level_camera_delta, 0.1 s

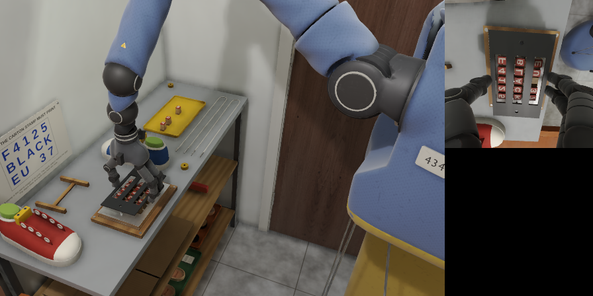R -238 782 835, 0 100 0, 93 0 -36, 105, tips 0 -64 176, 15 63 178, -15 63 178. Base. Camera 1670, 1 60 80, 100 -2 0

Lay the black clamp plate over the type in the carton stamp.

R500502499501500501485t500515500i500490501m500489501 B500500500
